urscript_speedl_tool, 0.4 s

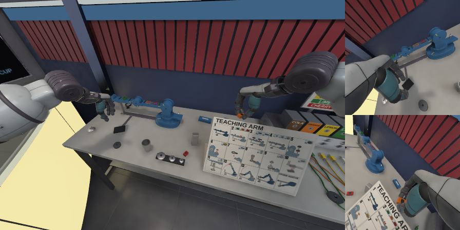R 321 329 420, -1 100 -1, -20 0 98, 15, tips 22 38 153, 29 73 155, 6 74 154. L -351 399 490, 0 100 -1, -4 -1 -100, 30, tips 21 -32 153, 30 -83 155, 5 -83 155. Base. Head 3 39. Camera 1480, 0 63 78, 100 0 0

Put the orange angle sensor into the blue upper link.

speedl(in_tool([0.175, 0.167, 0.005, 0.00, 0.00, 0.18]), a=5) # right
rq_move(254) # right
set_thumb([0.000, 0.000, 0.000]) # right
set_index([0.000, 0.000, 0.000]) # right
set_middle([0.000, 0.000, 0.000]) # right
speedl(in_tool([0.000, 0.000, 0.000, 0.00, 0.00, 0.00]), a=5) # left
rq_move(190) # left
set_thumb([0.000, 0.000, 0.000]) # left
set_index([0.000, 0.000, 0.000]) # left
set_middle([0.000, 0.000, 0.000]) # left
set_base([0.000, 0.000, 0.000])
set_head([0.00, 0.00])
